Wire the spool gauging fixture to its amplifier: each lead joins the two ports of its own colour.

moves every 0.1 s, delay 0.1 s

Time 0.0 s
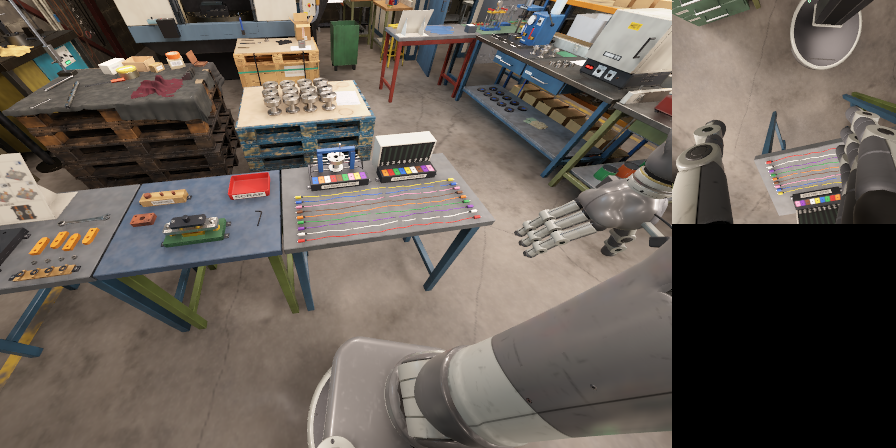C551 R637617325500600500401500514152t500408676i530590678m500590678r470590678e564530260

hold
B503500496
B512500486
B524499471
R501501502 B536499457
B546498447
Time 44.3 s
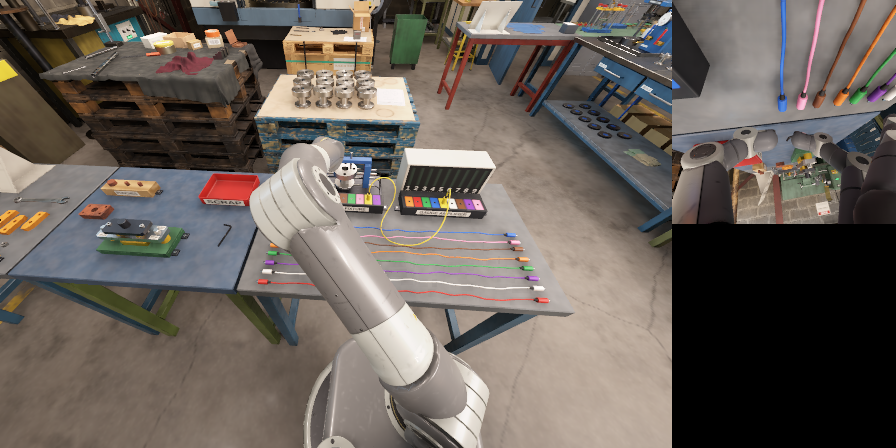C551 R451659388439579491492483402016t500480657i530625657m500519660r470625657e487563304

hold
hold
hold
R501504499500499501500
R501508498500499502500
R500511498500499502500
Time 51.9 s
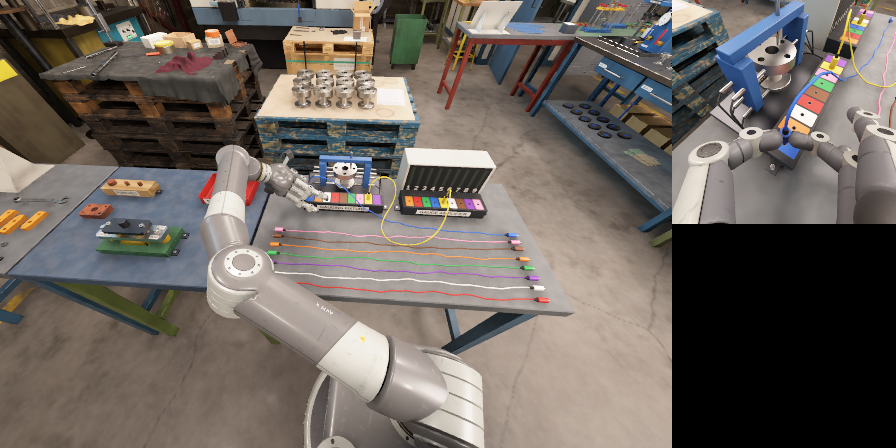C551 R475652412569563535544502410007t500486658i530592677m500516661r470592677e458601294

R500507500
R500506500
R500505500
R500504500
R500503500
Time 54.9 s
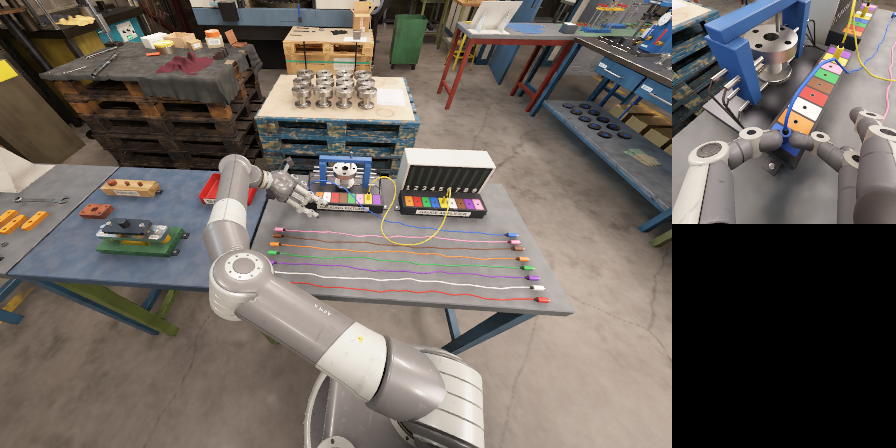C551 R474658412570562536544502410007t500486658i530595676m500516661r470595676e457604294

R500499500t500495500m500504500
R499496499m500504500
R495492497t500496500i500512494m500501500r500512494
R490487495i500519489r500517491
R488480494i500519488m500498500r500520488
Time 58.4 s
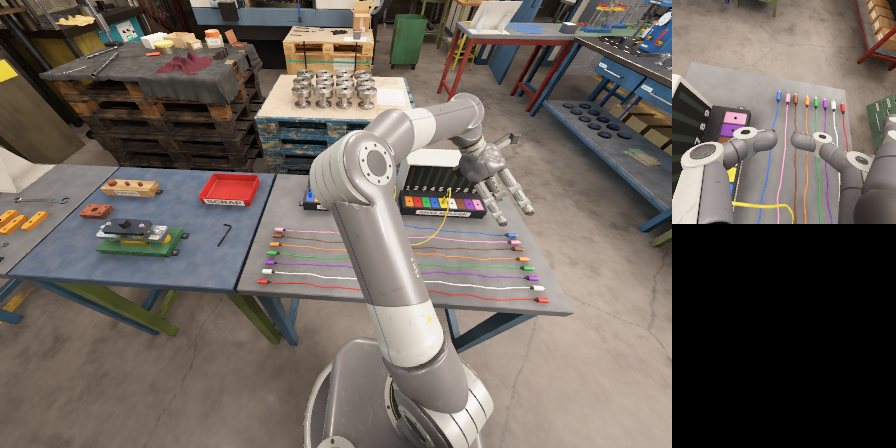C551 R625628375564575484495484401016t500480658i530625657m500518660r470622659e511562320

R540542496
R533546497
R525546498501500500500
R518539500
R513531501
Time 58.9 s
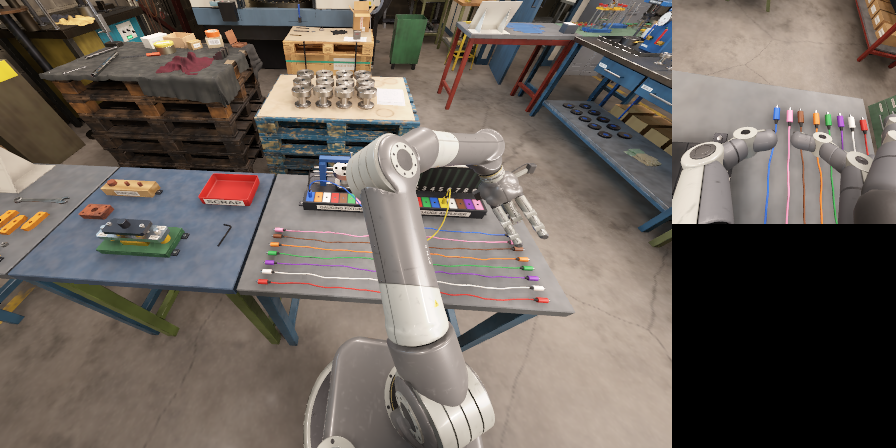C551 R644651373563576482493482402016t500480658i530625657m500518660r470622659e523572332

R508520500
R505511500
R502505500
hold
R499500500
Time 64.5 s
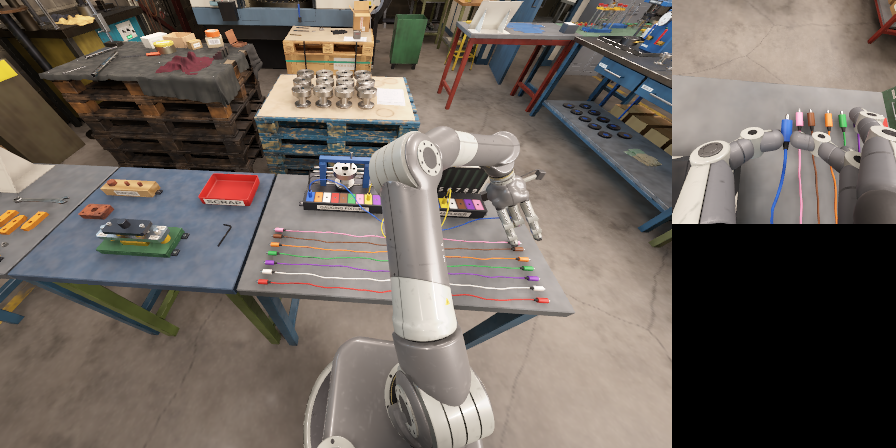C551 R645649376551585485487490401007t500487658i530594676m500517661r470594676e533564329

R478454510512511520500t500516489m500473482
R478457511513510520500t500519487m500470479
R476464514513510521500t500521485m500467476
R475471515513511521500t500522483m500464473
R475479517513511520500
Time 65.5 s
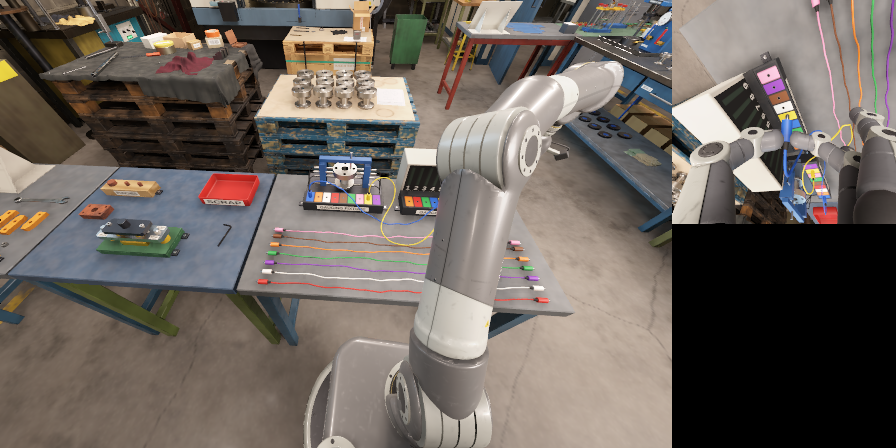C551 R618620392485597521449511415007t500487658i530594676m500518661r470594676e551551316

R473496520513510521500
R473498520513511520500
R472502519513511520500
R472509519513510519500
R478529515511508516500
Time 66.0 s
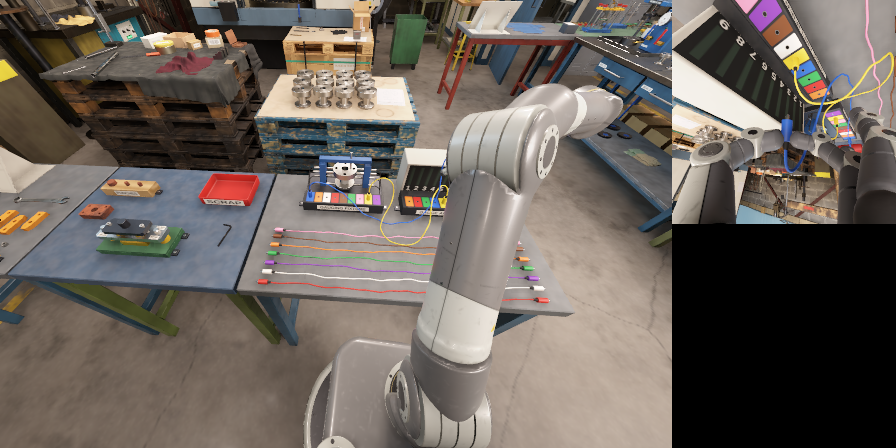C551 R601619405457574551428506431007t500487658i530594676m500518661r470594676e552548313

R485549510507506511500
R493560504504501506500
R498559498501496502500
R501544492500488501500t500523482m500463472
R500527489500482500500
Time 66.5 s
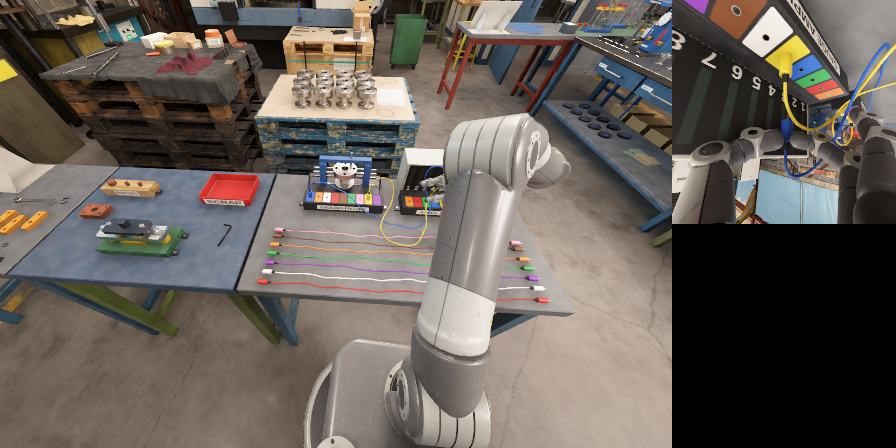C551 R595642409449563559425502433007t500487658i530594676m500518661r470594676e556555320

R501514490500482500500
R500508493500485500500
R500505496500490500500t500522484m500465474
R500503497500495500500t500520486i500496502m500469478r500496502
R500501499500498500500t500517489i500493503m500473483r500492503
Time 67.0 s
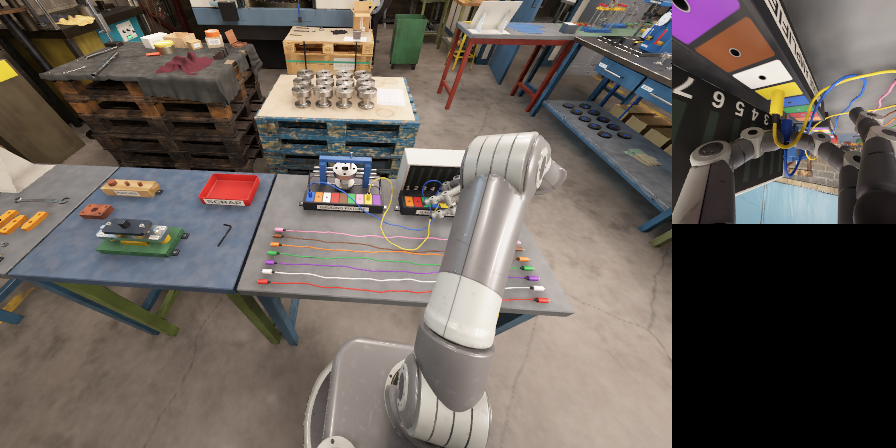C551 R595651404434563542448502415007t500487659i530594676m500517661r470594676e568564325

Rt500513491i500493503m500478487
Rt500512492i500499501m500480488r500499501
Ri500503499r500503499
Ri500505498r500505498
R500502500500499499500
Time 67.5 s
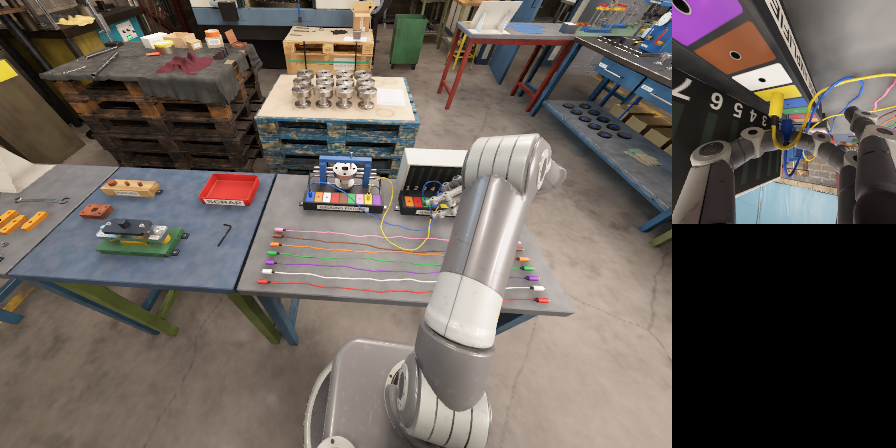C551 R595651404434563541448502414007t500487659i530590678m500517661r470590678e568564325

R500505499
R499506499500499500500
R499506500500499500500i500502499r500502499
R500506500
R500505500
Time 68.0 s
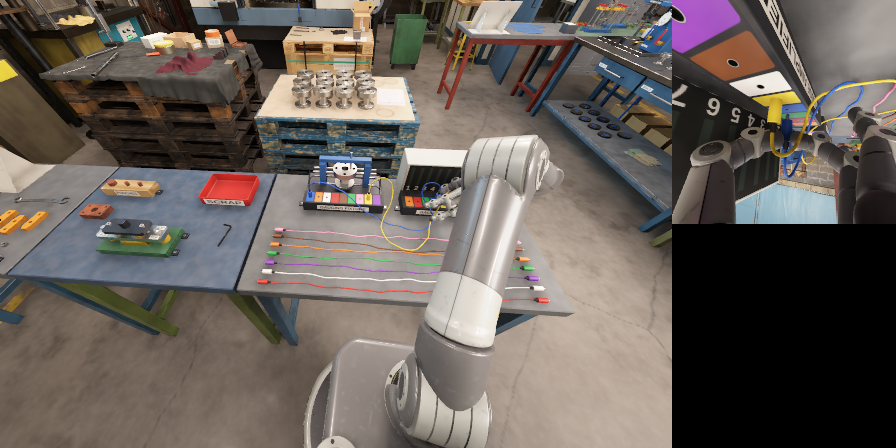C551 R595654404434563540450502413007t500487659i530593677m500517661r470593677e568565326

R500504500
R500504500
R501504499
R501503499t500513491m500478487
R501503499t500515489m500475484
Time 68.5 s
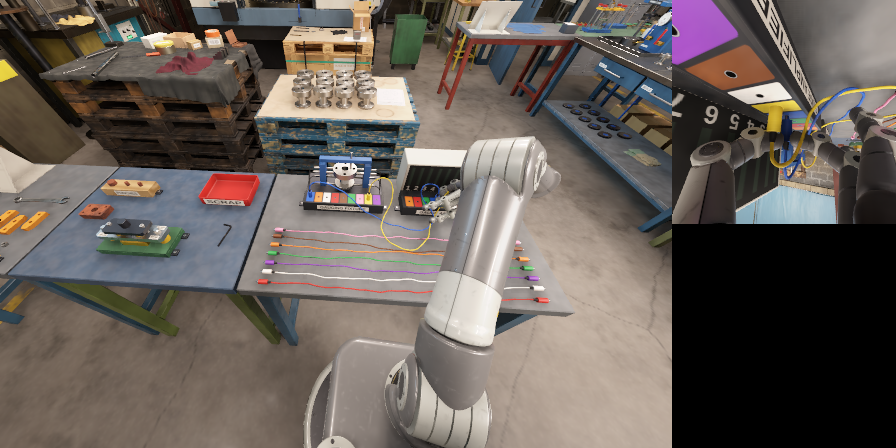C551 R595656404433563540450502413007t500487659i530594676m500517661r470594676e569566327

Rt500518487m500472481
R500503500t500520486m500469478
Rt500522484m500466475
Rt500524482m500463472
hold
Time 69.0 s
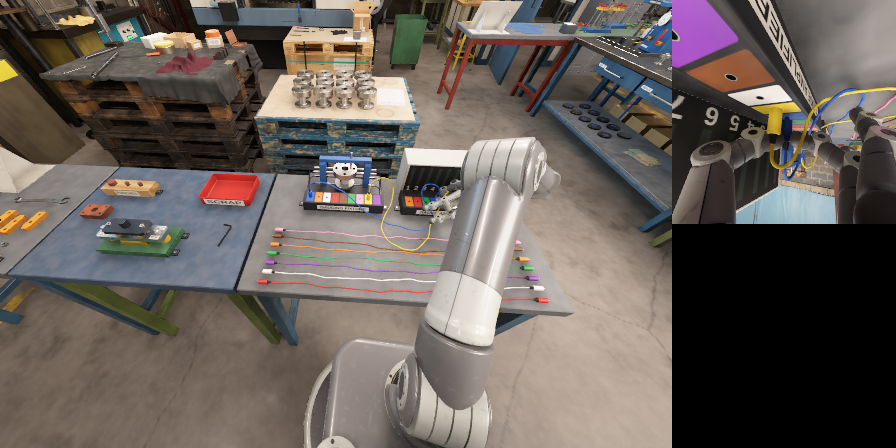C551 R595656404433563540450502413007t500488659i530594676m500518661r470594676e569566327

hold
R500503499
R500504499
R500505500
R500506500
R500507499
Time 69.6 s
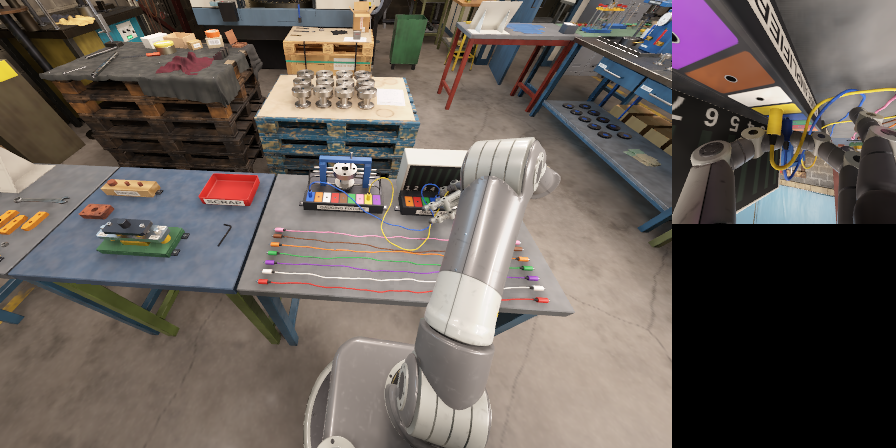C551 R595656404433563540450502413007t500488659i530594676m500518661r470594676e569567327

R500507499
R500507499
R500507499
R500507499
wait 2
R500505499t500521484i500503499m500465475r500503499
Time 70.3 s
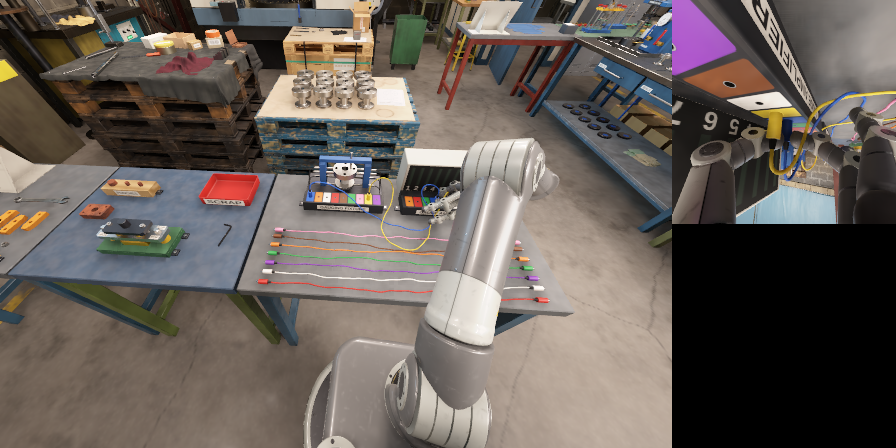C551 R595657404433563540450503413007t500488659i530594676m500518661r470594676e569567328

R500504499t500510491i500514493m500478486r500514493
R500503500t500497497i500523486m500494496r500519489
R500502500t500492499i500522486m500501499r500521487
R501500500t500492500i500516489m500502500r500518487
R502497500t500492501i500510492r500512491
R503492498m500502500
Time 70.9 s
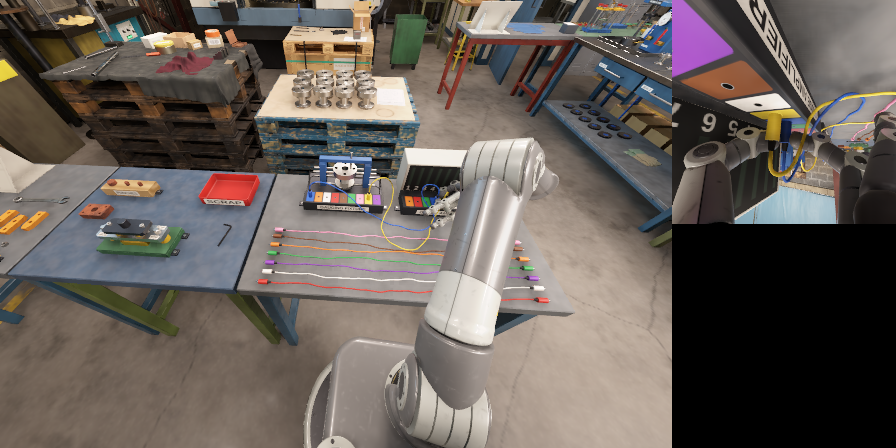C551 R595657403434563540450502413014t500481658i530622660m500518660r470621661e569567327

R504487497t500499500m500501500
R505481497t500501500i500503497
R504475498m500499500
R502468499
R499460500t500501500
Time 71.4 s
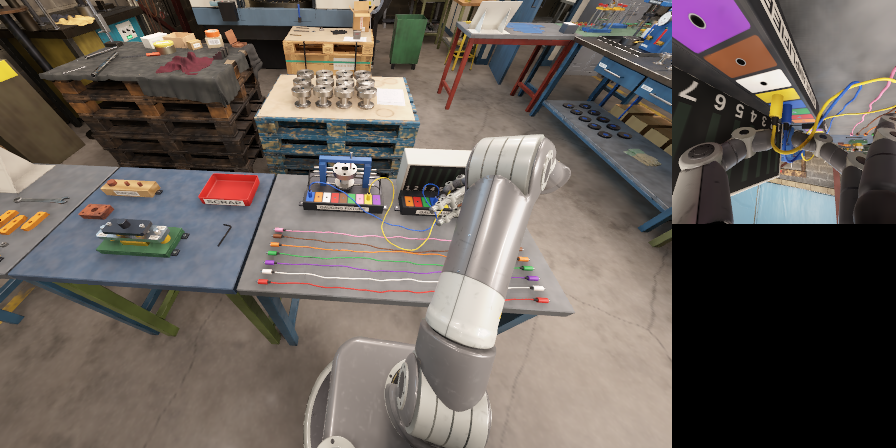C551 R597648402434563540450502413017t500478658i530622659m500519660r470624657e569562323

R497450501
R498443501499499498500
R503447497497497492500
R509458492494494486500
R515477488492493481500
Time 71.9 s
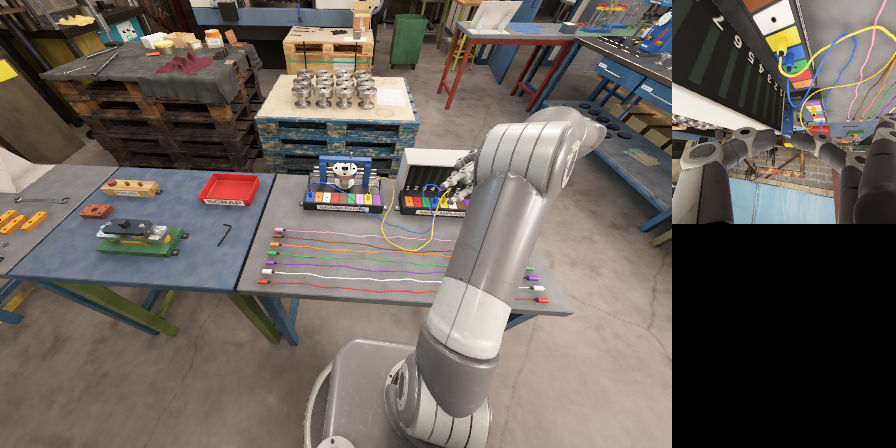C551 R598620401438570536453503412016t500479658i530622659m500518660r470624657e565553315

R518494486491493478500
R518501486491492478500
R518503485490492477500
R519504485490492477500
R518504485490492477500
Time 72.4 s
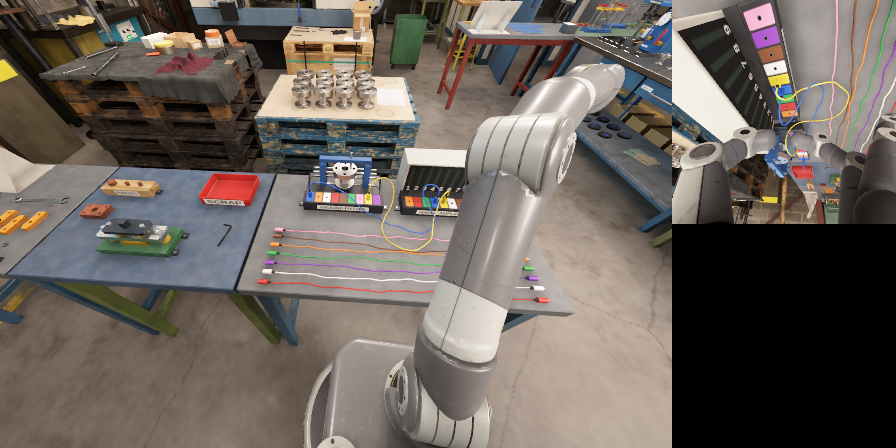C551 R607618394465592517466505406016t500479658i530622659m500518660r470624657e559551314

R518504485490492477500
R517504485490492476500
R517504484490493476500
R518505485490493476500
R519507484490492477500
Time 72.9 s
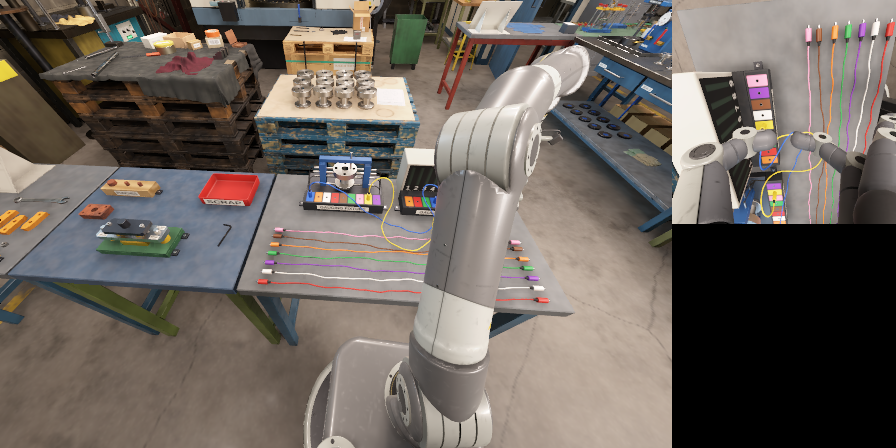C551 R620619384511599496482498402016t500479658i530622659m500518660r470624657e544548314

R519509484490492477500
R522517481490493476500
R525529480490493477500e468511509
R527542480492494482500e476517515
R527551481494496487500
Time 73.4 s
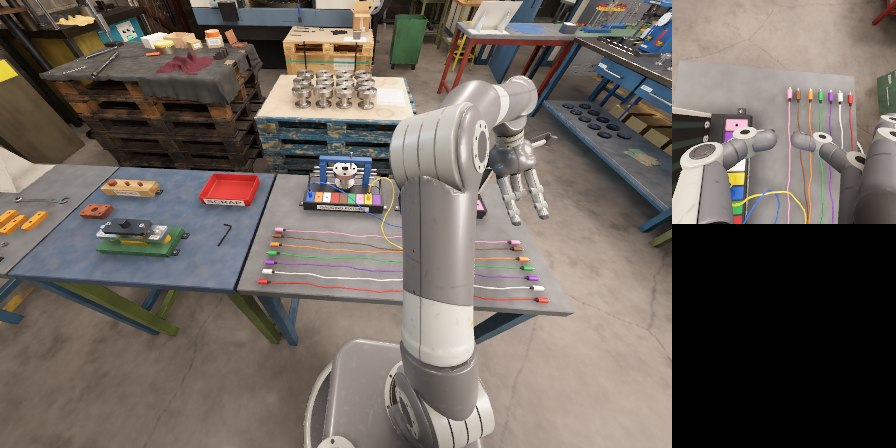C551 R631627375548586485492487401016t500479658i530622659m500518660r470624657e532550315

R525553482497498493500
R521551486499499497500
R517543488
R512534491
R507523494
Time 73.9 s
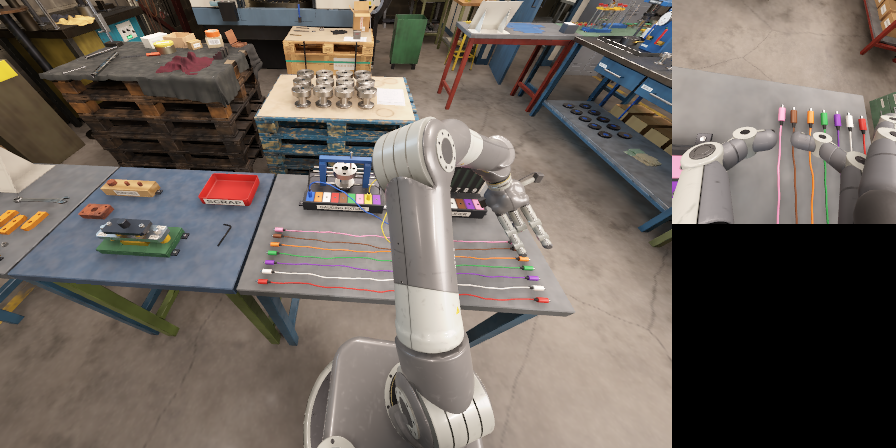C551 R645654366559579482494482402016t500479658i530622659m500518660r470624657e531560325

R504514496
R502507498
hold
hold
hold
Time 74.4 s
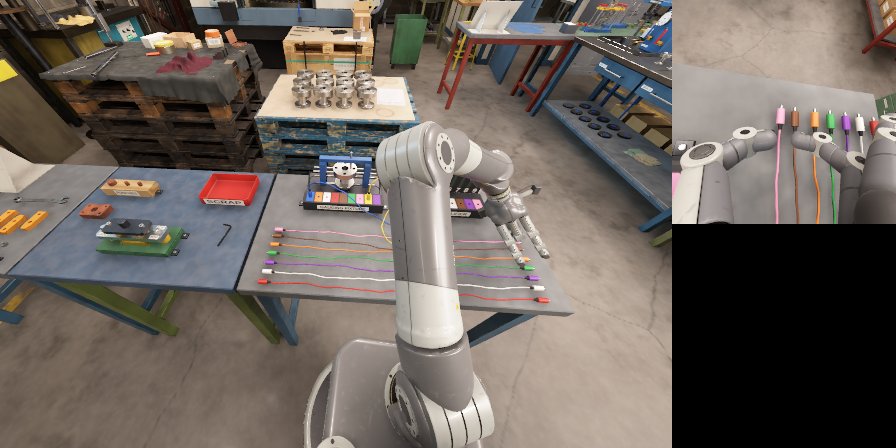C551 R646659365559579482494483402016t500479658i530622659m500518660r470624657e532562327

R502502500500500499500
R506505499
R508508498500500498500
R510510498500500498500
R511511498500500498500
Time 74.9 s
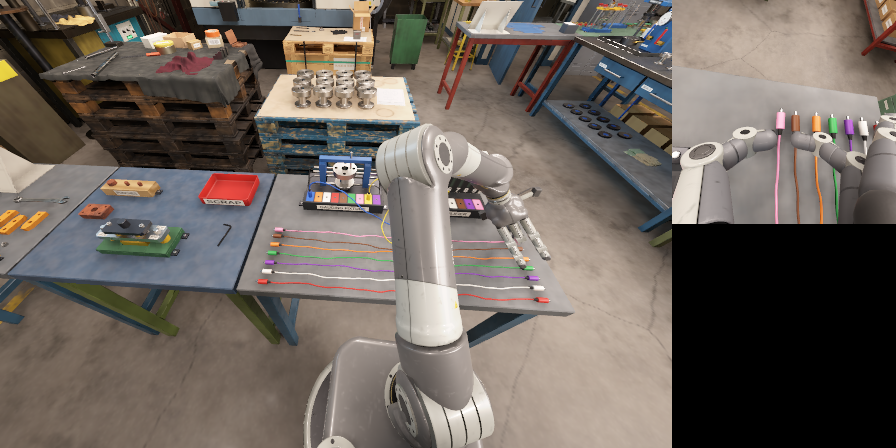C551 R650662364561577482494483402016t500479658i530622659m500518660r470624657e533565329

R511511499500500498500
R510512499500500498500
R508513499500500498500
R505514500
R501512502
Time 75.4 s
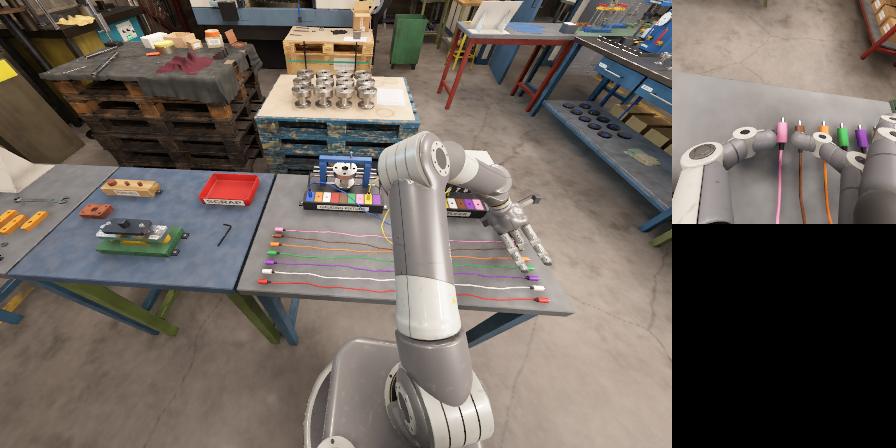C551 R655669364563575482493483402016t500479658i530622659m500518660r470624657e535570334

R500508505
R500504506
R500502505
R500502504
hold
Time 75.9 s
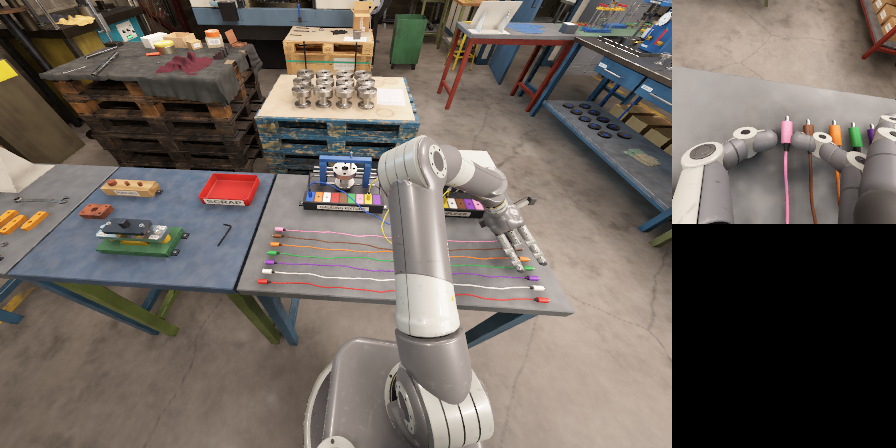C551 R655671366564575482493483402015t500480658i530622659m500518660r470624657e535573335

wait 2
Rt500503500i500502498
hold
Rt500504500
Rt500504500i500503497
hold
Rt500503500
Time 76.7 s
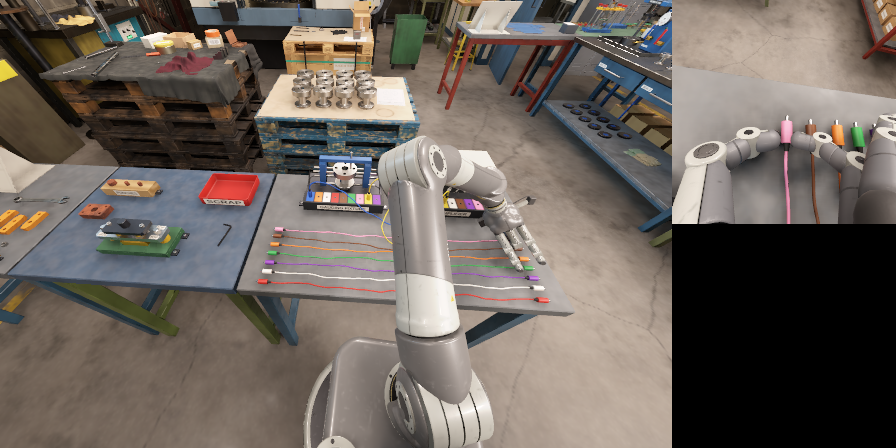C551 R655671367563575482493483402011t500484657i530621660m500518660r470624657e535573335

Rt500503500
hold
Rt500503500
Rt500501499m500494498
Rt500509493i500501499m500480489r500497503
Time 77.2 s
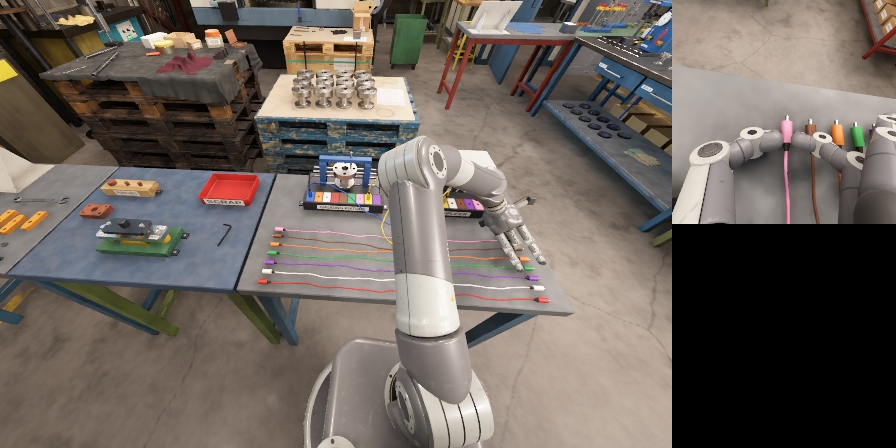C551 R655671367563575482493483402008t500487658i530621661m500519660r470624657e535573335

Rt500517487i500497503m500469479r500493506
Rt500521484i500493505m500466474r500492506
R500499500t500522484i500492506m500465474r500492506
R500496500i500492506r500492506e502495497
R499491500t500521484i500492505m500466475r500492505
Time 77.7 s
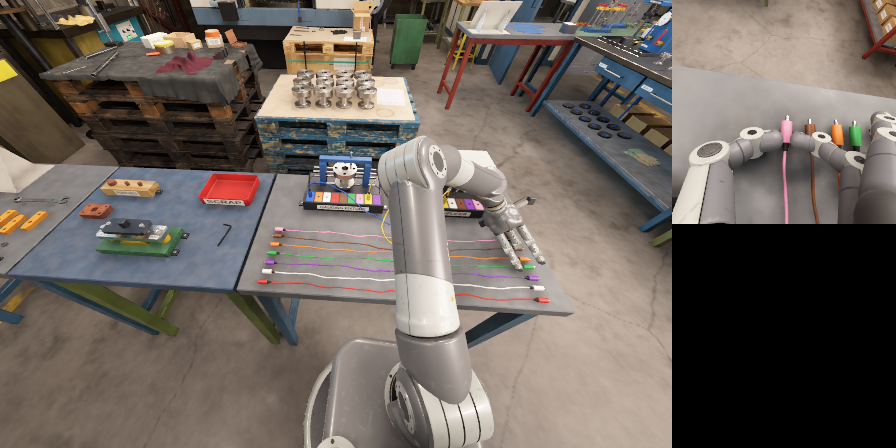C551 R655671367563575482493483402007t500487658i530613667m500517660r470615664e536572335

R497486500t500519487i500492505m500469480r500492505
R494482500t500516490i500492505m500474484r500492505
R493481501t500513492i500492505m500479488r500492505
R492481501t500511493i500494503m500482490r500492505
R493484501i500499500r500491504
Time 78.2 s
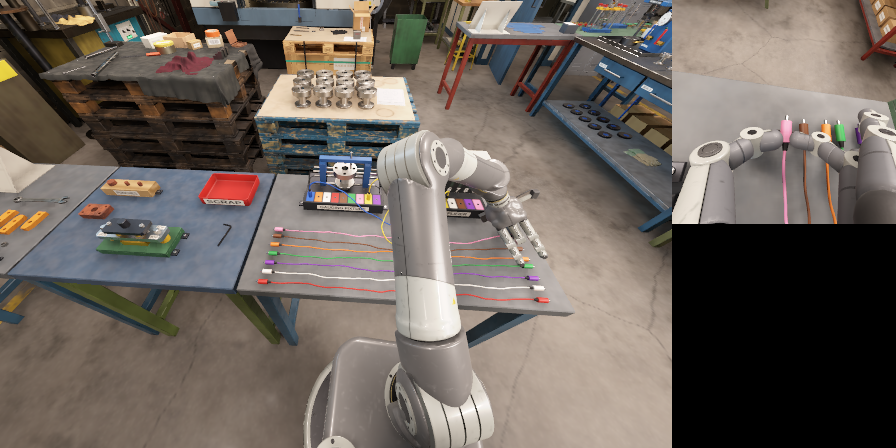C551 R652663367563575482493483402007t500487659i530601675m500517660r470603673e533567331

R495490501
R497495500i500499500
R499498500r500498501
hold
Ri500497501m500482489
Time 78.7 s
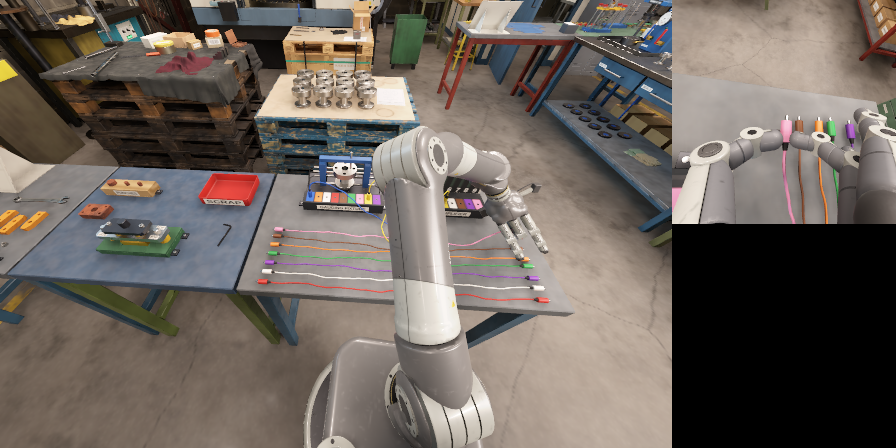C551 R650659367563575482493483402007t500487659i530598675m500517660r470595676e531565330

hold
R500499500500501501500
R499497502501501503500
R497493504503502507500
R496489505505504510500
R495486507506505514500t500512492i500499500m500480488
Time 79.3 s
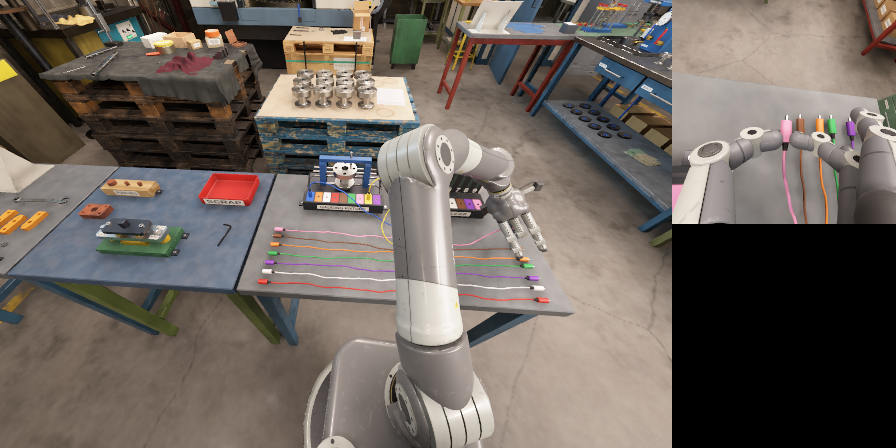C551 R649657368559579483492484402007t500487659i530595676m500517660r470594677e534563328

R493483510508506518500
R493480511510507521500t500515490m500476485
R492480512510508522500t500517488m500473482
R493483513510508522500t500519486m500470479
R494487514510508523500t500521484m500467476
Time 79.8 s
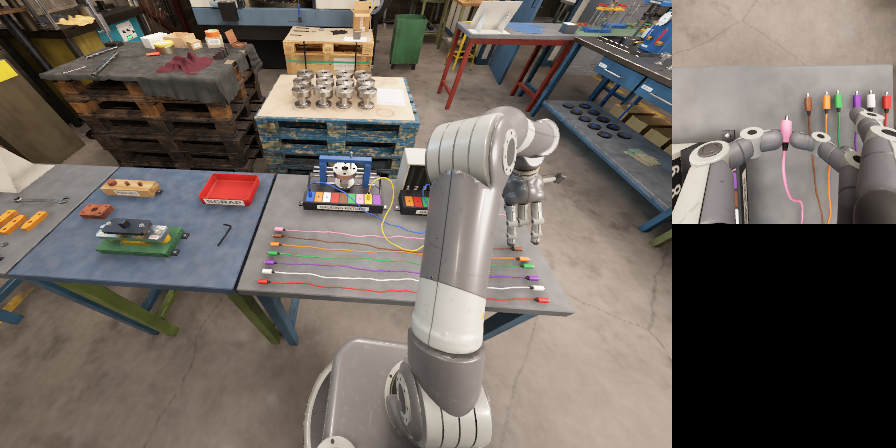C551 R645648374529595490483495402007t500487659i530594676m500517660r470594677e551555321

R495490513510507523500t500523483m500464473
R497494514511507523500
R497496515511508522500t500523482
R497498515510508522500
R497499515510507523500
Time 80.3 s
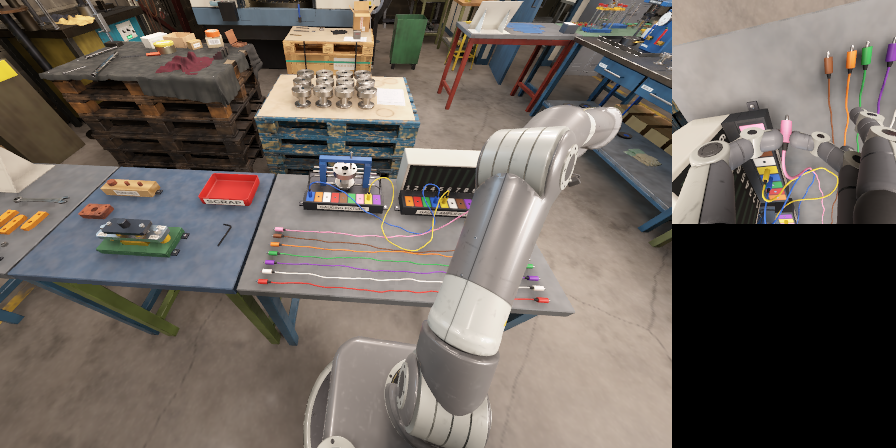C551 R641643383484598510467504406007t500487659i530594676m500517661r470594677e575560319

R497499515511508523500
R497500515511508523500
R497500515511508522500
R497502515510508522500
R496506516510507521500
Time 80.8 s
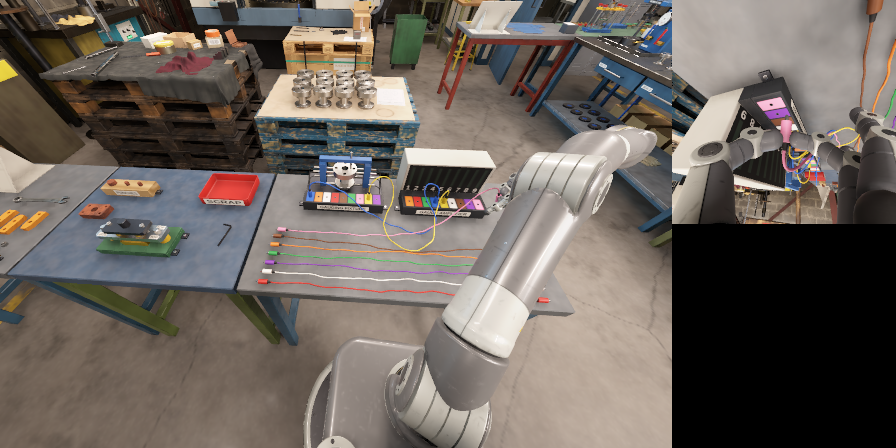C551 R638642392450580532452504413007t500487659i530594676m500517661r470594677e592570317

R495513516509506518500
R495521516506505512500
R495522513503503507500
R497516508t500521484m500467476
R499509504i500499501
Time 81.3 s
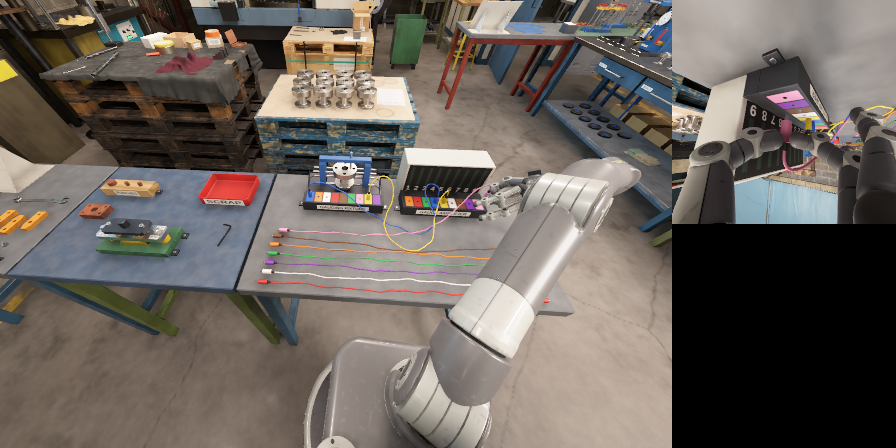C551 R635649399436563544444501417007t500487659i530594676m500517661r470594677e599579318

Rt500518487i500496502m500471480r500496501
R500501500t500515489i500492503m500476484r500493502
Rt500512492i500494502m500481489
Rt500511492i500499500m500482489r500500501
R499501500501500500500i500504499r500504499
